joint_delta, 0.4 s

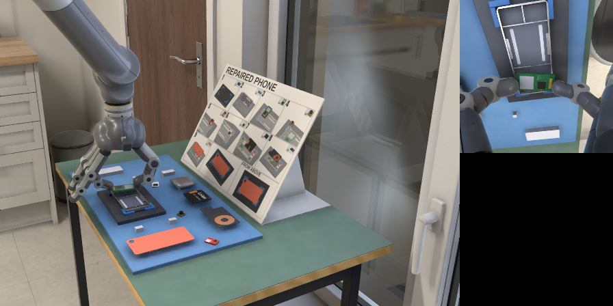R joints 12 50 21 97 -36 45 -164, 625 36 40, -2 1 -100, -99 10 2, 45, tips 0 -37 158, 30 111 168, 0 32 160, -30 111 167. Torso joints 797. Base. Camera 408 -1069 553, 38 85 -36, 91 -40 0

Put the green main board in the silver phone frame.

R554525567493411527443485t500502500i500504496m500497499r500500500 B500500500
